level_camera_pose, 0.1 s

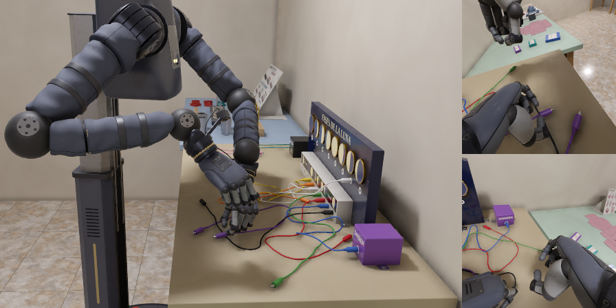R 34 420 977, 24 94 24, 72 0 -70, 10, tips 17 29 107, 18 65 107, 7 43 74, -10 40 66, -21 39 59. L -1 541 1074, -33 94 -9, -25 0 97, 12, tips 17 -28 106, 18 -66 108, 7 -43 74, -10 -40 66, -22 -39 60. Base. Camera 558, 1 30 96, 100 -2 0
R509605494524594524572500430010t500500500i500500500m500500500r500500500l500500500 L500635518467594491475500597012t500500500i500500500m500500500r500500500l500500500 B500500500

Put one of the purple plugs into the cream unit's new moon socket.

Rt499500500l500500499 L499638518467594492476500597012
